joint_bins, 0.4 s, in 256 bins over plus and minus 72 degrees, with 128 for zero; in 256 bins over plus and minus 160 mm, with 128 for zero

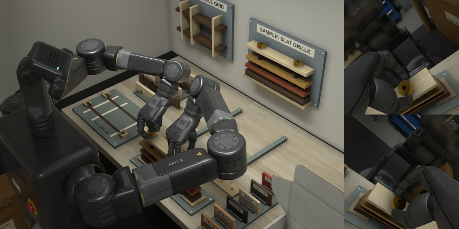R joints 97 21 -93 85 128 -106 -114, 381 -80 1004, 0 0 -100, -100 -4 0, 23, tips 14 27 124, 24 65 126, 6 66 125, -10 40 65, -21 39 59. L joints 96 23 -92 87 127 -106 -113, 379 89 1004, 0 0 -100, 100 -3 0, 27, tips 16 -25 124, 24 -68 125, 6 -67 126, -10 -43 56, -22 -42 51. Torso joints 301. Base. Camera -300 -1000 2040, 46 65 -61, 79 -61 -6

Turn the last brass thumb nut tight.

129 140 127 135 134 149 159 20 129 132 127 128 126 127 128 126 127 128 128 126 129 129 126 130 139 126 134 134 149 157 97 127 131 128 128 125 128 128 123 128 128 130 133 128 130 131 127 128 128 128
